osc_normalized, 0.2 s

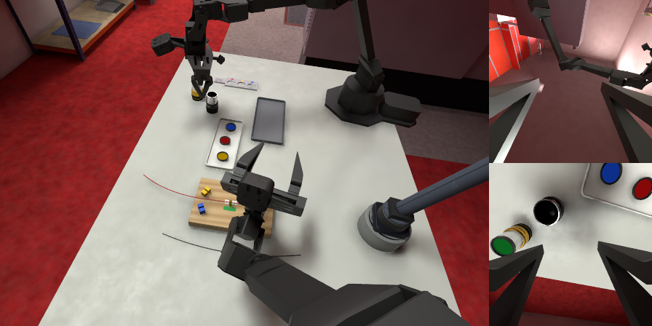R 524 -225 103, 4 2 -100, -44 90 0, 58. L 270 7 177, -8 -96 27, 99 -10 -5, 66. Camera 270 367 552, 11 -64 -76, -96 -27 9

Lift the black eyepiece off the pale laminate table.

[-0.050, -0.107, 0.005, -0.005, 0.003, -0.035, -0.76, -0.034, -0.130, -0.017, -0.123, -0.096, -0.081, -1.00]
